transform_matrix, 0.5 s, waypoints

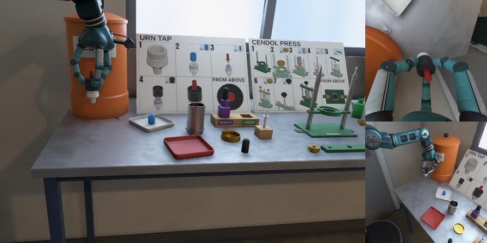R 583 19 147, -19 10 -98, -87 45 21, 35, tips 0 -27 152, 21 12 152, -22 13 152. Base. Camera -236 -262 334, 94 2 -34, 4 -100 5
matrix: -0.460 -0.867 -0.190 0.583 -0.888 0.450 0.097 0.019 0.001 0.213 -0.977 0.147; gripper: 0.035; thumb: 0.000 -0.027 0.152; index: 0.021 0.012 0.152; middle: -0.022 0.013 0.152
base: 0.000 0.000 0.000

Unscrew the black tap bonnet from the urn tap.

matrix: -0.825 -0.552 -0.120 0.583 -0.565 0.806 0.177 0.020 -0.001 0.214 -0.977 0.147; gripper: 0.043; thumb: 0.000 -0.032 0.151; index: 0.025 0.015 0.151; middle: -0.026 0.015 0.151
